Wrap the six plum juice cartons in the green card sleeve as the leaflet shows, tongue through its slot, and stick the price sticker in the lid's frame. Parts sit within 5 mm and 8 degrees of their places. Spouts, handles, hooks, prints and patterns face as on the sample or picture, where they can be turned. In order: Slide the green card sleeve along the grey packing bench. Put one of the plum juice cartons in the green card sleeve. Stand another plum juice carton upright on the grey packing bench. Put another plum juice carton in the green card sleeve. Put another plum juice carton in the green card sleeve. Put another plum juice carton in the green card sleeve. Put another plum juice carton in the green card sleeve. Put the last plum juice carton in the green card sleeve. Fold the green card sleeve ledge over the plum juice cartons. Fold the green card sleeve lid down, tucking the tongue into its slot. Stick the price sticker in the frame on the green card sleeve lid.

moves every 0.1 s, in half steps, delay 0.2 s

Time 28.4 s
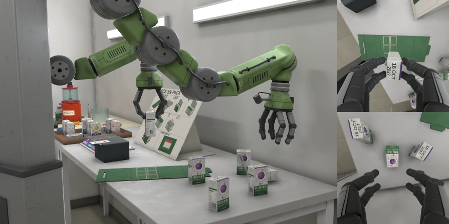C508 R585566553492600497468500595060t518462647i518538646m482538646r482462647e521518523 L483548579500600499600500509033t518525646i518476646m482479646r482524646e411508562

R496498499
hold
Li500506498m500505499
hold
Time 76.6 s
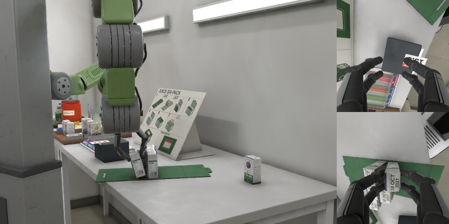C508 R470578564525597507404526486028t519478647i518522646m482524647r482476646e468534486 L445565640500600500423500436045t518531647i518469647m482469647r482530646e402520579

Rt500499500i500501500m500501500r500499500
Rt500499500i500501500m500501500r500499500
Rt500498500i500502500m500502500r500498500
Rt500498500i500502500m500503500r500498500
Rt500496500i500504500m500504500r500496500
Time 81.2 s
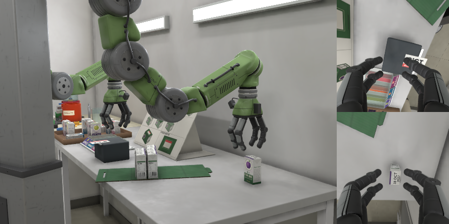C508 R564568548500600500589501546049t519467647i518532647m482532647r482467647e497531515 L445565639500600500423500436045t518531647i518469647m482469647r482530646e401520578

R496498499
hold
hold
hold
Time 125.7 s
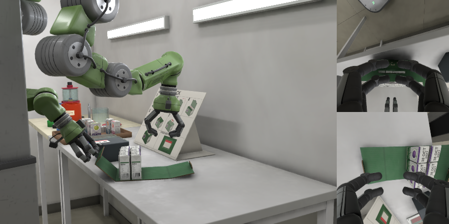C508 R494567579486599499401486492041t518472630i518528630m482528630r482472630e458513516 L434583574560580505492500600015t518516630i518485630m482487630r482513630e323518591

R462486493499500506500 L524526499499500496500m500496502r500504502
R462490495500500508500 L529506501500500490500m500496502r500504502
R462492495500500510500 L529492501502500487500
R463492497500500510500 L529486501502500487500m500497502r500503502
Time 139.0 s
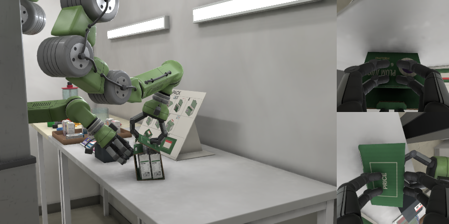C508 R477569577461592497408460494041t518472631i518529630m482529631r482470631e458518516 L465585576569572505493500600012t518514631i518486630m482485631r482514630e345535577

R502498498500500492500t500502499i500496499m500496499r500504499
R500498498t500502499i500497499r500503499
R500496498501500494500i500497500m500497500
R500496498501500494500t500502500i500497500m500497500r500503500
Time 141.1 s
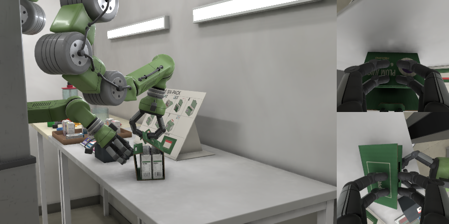C508 R478567577472596498404472493017t518484629i518517629m482517630r482485628e455519513 L465585576569572505493500600012t518514631i518486630m482486630r482514631e344535577

R500506498499500516500t500499501m500499500r500498501
R498506498499500518500
R498508498499500518500i500499500m500500499r500497502 Lr500501500
R498506498499502516500i500501500
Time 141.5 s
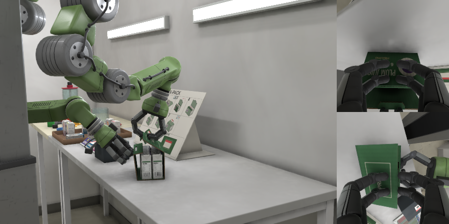C508 R477568577462593497408462493017t518485629i518517630m482517630r482486629e457518515 L465585576569572505493500600012t518514631i518486630m482486631r482514631e344535577

R496508499t500498502 Lm500499500
R494510499500500500500
R493508497
R495506497500500498500
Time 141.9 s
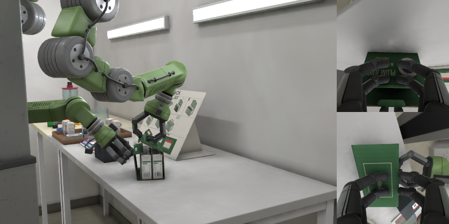C508 R477569577455589497411455494018t518485629i518518630m482518630r482485629e460517517 L465585576569572505493500600012t518514631i518486630m482486630r482515630e344535577

R500502498t500498501i500499500m500500501r500498501 Lr500501501
hold
hold
hold
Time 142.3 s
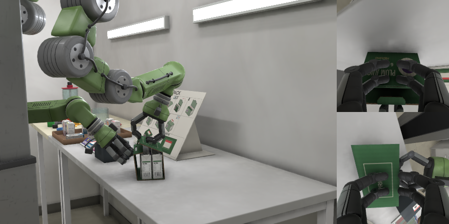C508 R476569577456590497410456494018t518484630i518518630m482518630r482484630e459518517 L465585576569572505493500600012t518514631i518486630m482486630r482514630e345535577

R500504500
R502508500 L502500500
R504508499 L504500499
R506506499 L504498499
R508504498 L504498499
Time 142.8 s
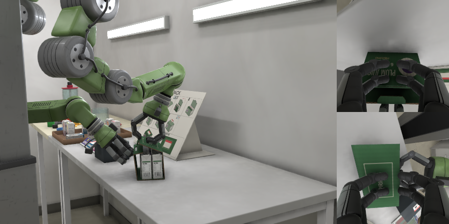C508 R476570577456590497410456494018t518484630i518517630m482518631r482484630e459518517 L465585576569572505493500600012t518514631i518486630m482485630r482515631e345535577

R508504498
Lr500500501
hold
hold
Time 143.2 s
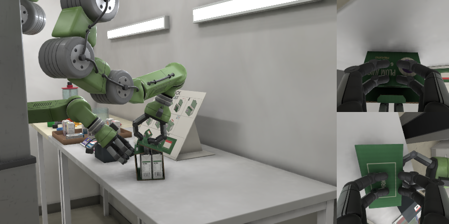C508 R478571577456590497410456493018t518484629i518517630m482518631r482484629e460518517 L465585576569572505493500600012t518514631i518486630m482485630r482515631e345536577

R500502498502500489500
R500500498502500479500e480508481
R498500498501500473500 Lr500501500
R498500498501500473500
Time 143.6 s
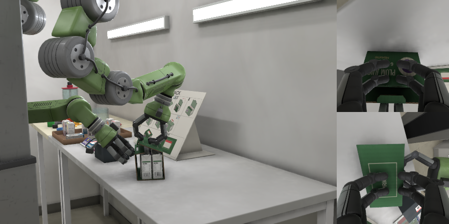C508 R478571577461592498408461493018t518483630i518517630m482518630r482484630e459519517 L465585577569572505493500600012t518514631i518486630m482485630r482514631e345536577

R500502500502500477500i500501500r500499500
R500502500502500481500
R502502500502500487500 L502500500
Ri500501501m500501501
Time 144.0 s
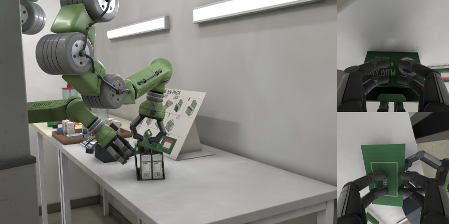C508 R478571577478597499403478493019t518482630i518518630m482517630r482483630e455521513 L465585576569572505493500600012t518514631i518486630m482485630r482515631e345535577

hold
R500500500
R502500500499500496500i500500501
R504502499500500490500 L502500498
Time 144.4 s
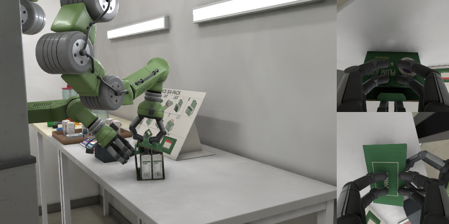C508 R479571577482598499402482493020t518482630i518518630m482518631r482482630e454522511 L465585576569572505493500600012t518514631i518486630m482485630r482515631e345535577

R504504499502500487500m500501500
R504504499502500487500
R504504499500500490500
Lr500499500
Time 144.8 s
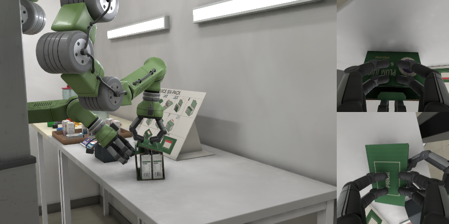C508 R480571577488599499401488493020t518482630i518518631m482518631r482482630e453522510 L466585576569572505493500600012t518514631i518486630m482485630r482515631e345536577

hold
hold
R500504498 L496500499
R498506498 L491502498
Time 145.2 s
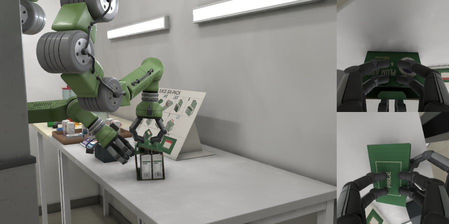C508 R480572577491600499401491493020t518482630i518518631m482519631r482482630e452523510 L466585576569572505493500600012t518514631i518486630m482485630r482515631e345536577

R496510499502500498500m500499500 L493502497
R496510499501500496500 L498500498
R496508499501500496500 L502498500
R498506498499500496500 L506498499
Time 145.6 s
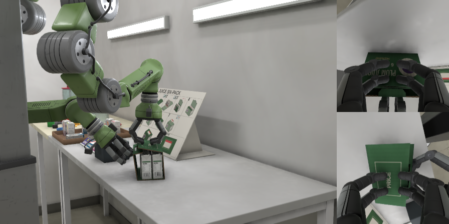C508 R480573577492600500401492493019t518482630i518518631m482518630r482482630e452524509 L464585576569572505493500600012t518514631i518486630m482485630r482514631e344535577

R498506498499500496500 L510498500m500501500
R500506498501500494500m500501501 L510498500
R502506498
R502504498501500496500i500502501 L504498499
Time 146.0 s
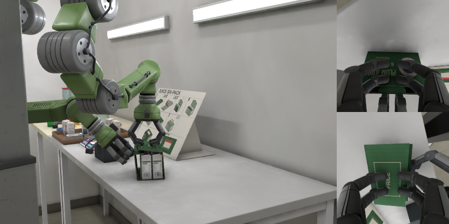C508 R479574577495600499400495493019t518482630i518517630m482517630r482482630e452524508 L466585576569572505493500600012t518514631i518486630m482485630r482514631e345535577

Rm500501501
R500502500
Lr500501500
hold
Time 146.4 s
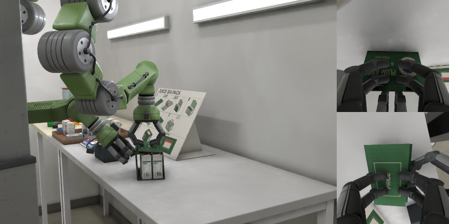C508 R479575577498600500400498493019t518482630i518518631m482518631r482482630e451525507 L466585576569572505493500600012t518514631i518486630m482486630r482514630e346536577

hold
R502500500500500498500 Lm500499501
L504500499
R504502499
L504500499
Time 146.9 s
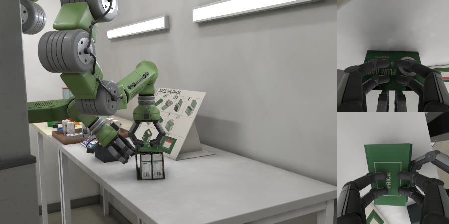C508 R480575577499600500400499493020t518482630i518518631m482518631r482482630e451525507 L466585576569572505493500600012t518514631i518486630m482486630r482514630e346536577

R502506500 L504500499
R502508500500500498500
R500508500
R500508498
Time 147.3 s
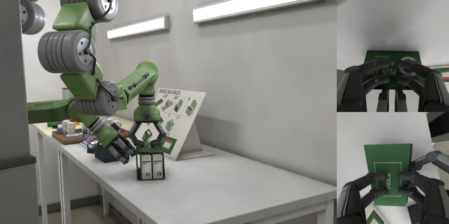C508 R480576577499600500400499493020t518482630i518518631m482518631r482482630e451525508 L467585576569572505493500600012t518514631i518486630m482486630r482514630e346536577

R500510498
R500512498 L502500500m500498501
hold
hold
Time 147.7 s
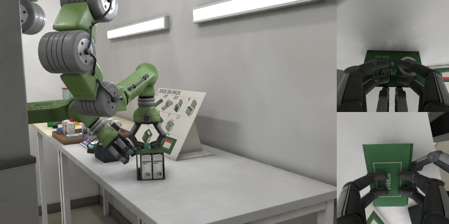C508 R480577577499600500400499493020t518482630i518518630m482518630r482482630e451526507 L467585576569572505493500600012t518514631i518486630m482486630r482515630e347536577

R502498498500500500500t500499501r500500501 L489496498
R504484499 L473492497
R515460501 L451486497
R521442502500498498500t500497500i500502500m500502500r500497500 L436476496m500501499
